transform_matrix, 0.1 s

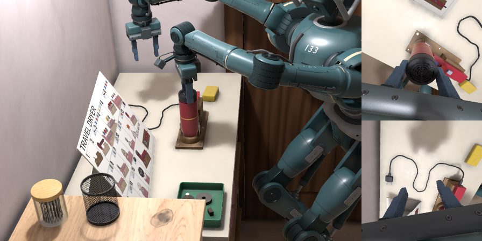R 568 -279 221, 0 -1 -100, -100 -3 0, 60. L 498 -31 178, -1 0 -100, -8 -100 0, 57. Base. Camera 914 1492 1077, -21 -82 -53, -96 29 -7
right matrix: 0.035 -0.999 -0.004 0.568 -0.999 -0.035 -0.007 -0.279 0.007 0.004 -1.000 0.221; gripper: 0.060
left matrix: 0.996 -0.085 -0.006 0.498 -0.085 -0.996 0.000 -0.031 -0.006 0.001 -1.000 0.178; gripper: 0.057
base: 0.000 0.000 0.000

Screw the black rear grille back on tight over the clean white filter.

right matrix: 0.034 -0.999 -0.004 0.568 -0.999 -0.034 -0.007 -0.279 0.007 0.004 -1.000 0.221
left matrix: 0.833 -0.553 0.004 0.497 -0.553 -0.833 -0.012 -0.031 0.010 0.008 -1.000 0.178; gripper: 0.048
